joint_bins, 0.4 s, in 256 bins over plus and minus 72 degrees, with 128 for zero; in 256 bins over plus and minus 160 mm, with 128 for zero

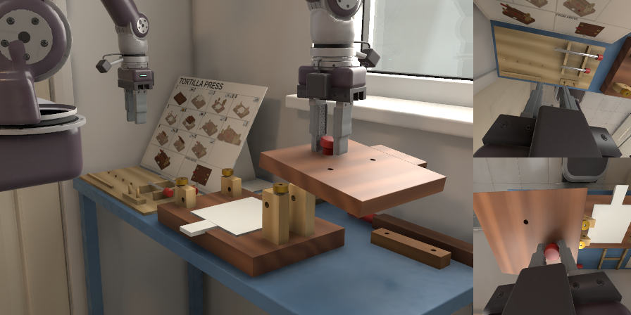R joints 15 26 25 84 0 45 154, 481 -303 228, 0 0 -100, -20 98 0, 30. L joints 19 26 28 87 0 39 -20, 454 327 192, -1 0 -100, -1 -100 0, 36. Torso joints 758. Base. Camera -123 -876 409, 58 78 -24, 80 -59 -1

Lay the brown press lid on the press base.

113 115 130 139 127 126 100 0 128 128 128 128 128 128 128 97 128 128 128 128
